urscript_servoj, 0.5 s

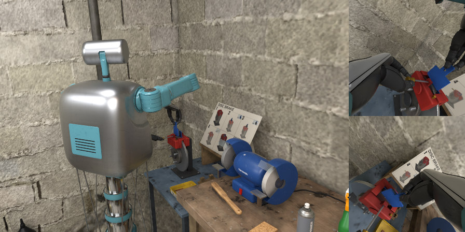R joints 100 17 -110 99 67 -100 114, 471 -134 353, -14 -19 -97, 80 -60 0, 0, tips 16 39 124, 21 54 125, 4 53 125. L joints 23 5 -84 99 -52 -88 166, 385 -73 269, 75 -59 -31, -60 -80 9, 1, tips 16 -35 124, 16 -57 125, 7 -45 63. Torso joints 426. Base. Camera -1051 -917 909, 85 44 -29, 45 -89 -5
servoj([1.7412, 0.2910, -1.9145, 1.7241, 1.1683, -1.7505, 1.9975]) # right
rq_move(255) # right
set_thumb([0.016, 0.039, 0.124]) # right
set_index([0.021, 0.054, 0.125]) # right
set_middle([0.004, 0.053, 0.125]) # right
servoj([0.3927, 0.0901, -1.4659, 1.7328, -0.9131, -1.5393, 2.9015]) # left
rq_move(253) # left
set_thumb([0.016, -0.035, 0.124]) # left
set_index([0.016, -0.057, 0.125]) # left
set_middle([0.007, -0.045, 0.063]) # left
set_torso([0.426])
set_base([0.000, 0.000, 0.0000])

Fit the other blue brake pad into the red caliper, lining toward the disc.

servoj([1.7370, 0.3173, -1.9176, 1.7429, 1.1499, -1.6987, 1.9022]) # right
set_thumb([0.016, 0.054, 0.119]) # right
set_index([0.020, 0.046, 0.121]) # right
set_middle([0.005, 0.046, 0.122]) # right
servoj([0.3928, 0.0908, -1.4664, 1.7336, -0.9133, -1.5387, 2.9015]) # left
rq_move(255) # left
set_thumb([0.017, -0.050, 0.119]) # left
set_index([0.019, -0.043, 0.119]) # left
